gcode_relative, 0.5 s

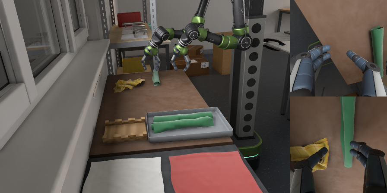R 570 112 880, 6 0 -100, -100 4 -6, 56, tips 0 -37 146, 12 36 147, -12 36 147. L 396 248 901, 1 1 -100, 87 -49 0, 40, tips 0 29 145, 12 -28 146, -12 -28 147. Base. Camera 670 1746 1370, -3 -92 -39, -100 6 -7

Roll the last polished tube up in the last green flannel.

T1 G91 G1 X-4.6 Y-0.2 Z-1.1 A-0.9 B-17.8 C0.0 S56.6
T2 G91 G1 X0.0 Y0.0 Z0.0 A0.0 B0.0 C0.0 S40.4
